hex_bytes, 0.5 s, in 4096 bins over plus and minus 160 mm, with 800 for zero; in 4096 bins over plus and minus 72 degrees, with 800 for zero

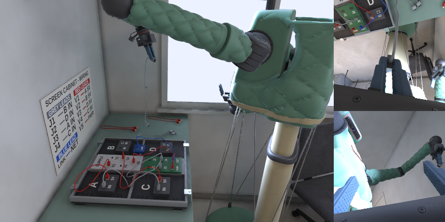R 399 486 1449, -40 -86 -31, -78 14 60, 110. L -78 278 1329, 34 92 -21, 54 0 84, 11. Base. Camera 1664, 0 41 91, 100 -1 0

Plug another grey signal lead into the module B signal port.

8088067FA800800800000A50A6B8338398A8880FFF800800800
